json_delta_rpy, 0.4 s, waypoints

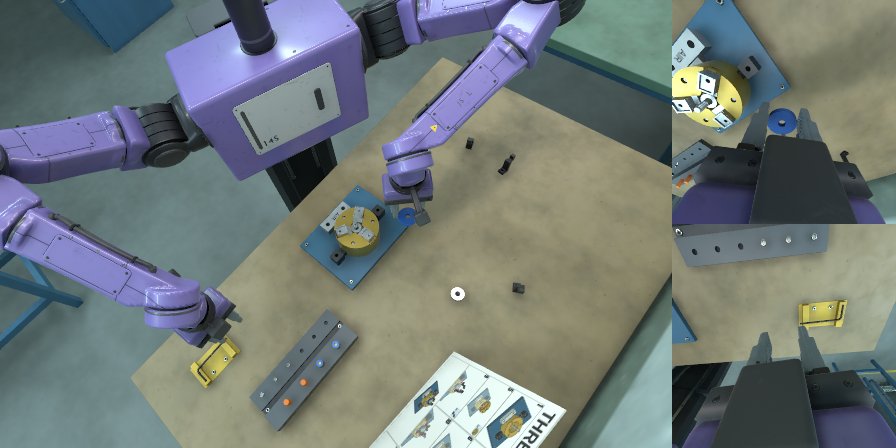R 400 -311 131, 0 0 -100, 45 -89 0, 40. L 341 138 106, 0 1 -100, 40 92 1, 41. Base. Camera 678 -68 898, -44 6 -90, 43 89 -15

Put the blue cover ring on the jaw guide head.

{"right": {"position": {"x": 0.3, "y": -0.7, "z": -0.2}, "rotation": {"roll": 0.0, "pitch": 0.3, "yaw": -0.3}}, "left": {"position": {"x": -34.8, "y": -83.1, "z": 30.0}, "rotation": {"roll": -0.4, "pitch": -0.2, "yaw": -11.6}, "grip": 0.40}, "base": {"forward": -0.1, "left": 0.0, "turn_left": 0.0}}
